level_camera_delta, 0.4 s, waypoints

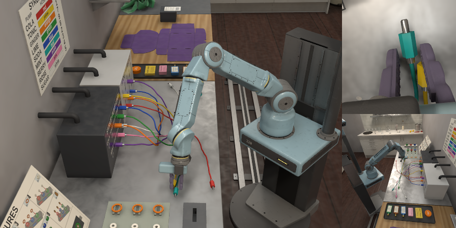R -6 1103 1074, -6 91 -42, -99 -1 12, 23. Base. Camera 1128, -2 58 81, 100 3 0

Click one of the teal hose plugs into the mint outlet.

R500510496500500500500 B500500500
